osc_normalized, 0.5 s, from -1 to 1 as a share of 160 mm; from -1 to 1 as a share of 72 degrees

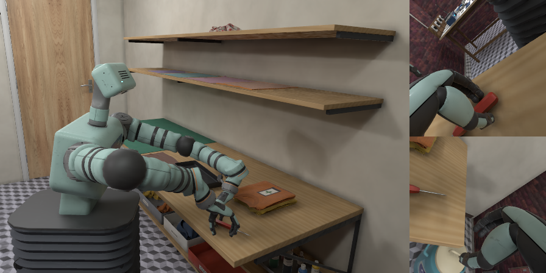R 506 -251 888, 2 0 -100, 100 -3 2, 40, tips 13 13 104, 18 65 105, 3 65 105. L 509 -63 815, 0 0 -100, 65 76 0, 30, tips 13 -18 104, 18 -60 105, 3 -61 105. Base. Camera 394 -1103 1431, 5 96 -27, 100 -5 3

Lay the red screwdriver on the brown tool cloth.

[0.000, 0.000, 0.000, 0.000, 0.000, 0.000, 0.01, 0.000, 0.000, 0.000, 0.000, 0.000, 0.000, 0.000, 0.000, 0.000, -0.004, -0.001, -0.015, 0.000, 0.000, 0.000, 0.66, 0.000, -0.073, -0.001, 0.000, 0.069, -0.003, 0.000, 0.068, -0.003, 0.000, 0.000, 0.000]
